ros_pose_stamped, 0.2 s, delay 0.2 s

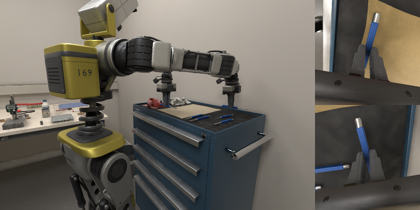R 613 -381 444, 15 -4 -99, 97 -19 16, 9. L 413 -69 444, 0 1 -100, 96 -28 -1, 9. Base. Camera -308 -557 614, 78 60 -20, 61 -79 0
right_pose: {position: {x: 0.6131, y: -0.3807, z: 0.4439}, orientation: {x: 0.771, y: 0.633, z: 0.046, w: 0.063}}
right_gripper: {position: 0.0095}
left_pose: {position: {x: 0.4126, y: -0.0691, z: 0.4444}, orientation: {x: -0.799, y: -0.602, z: 0.000, w: 0.003}}
left_gripper: {position: 0.0095}
base: {forward: 0.0000, left: 0.0000, turn_left: 0.000}

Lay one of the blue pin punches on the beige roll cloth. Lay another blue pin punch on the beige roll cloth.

right_pose: {position: {x: 0.5829, y: -0.3516, z: 0.4506}, orientation: {x: 0.786, y: 0.618, z: 0.021, w: 0.033}}
right_gripper: {position: 0.0000}
left_pose: {position: {x: 0.4544, y: -0.1087, z: 0.4317}, orientation: {x: -0.807, y: -0.590, z: -0.002, w: 0.001}}
left_gripper: {position: 0.0002}
base: {forward: 0.0000, left: 0.0001, turn_left: -0.001}
